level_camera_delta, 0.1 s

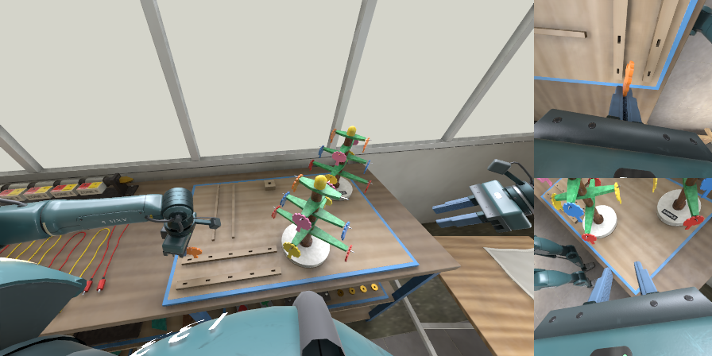R 457 373 295, -58 76 28, 44 1 90, 40. L -249 504 270, -24 97 0, -1 0 -100, 4. Base. Camera 617, 0 64 77, 100 0 0

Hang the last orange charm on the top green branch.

R500500500 L541489489500519499497 B500500500
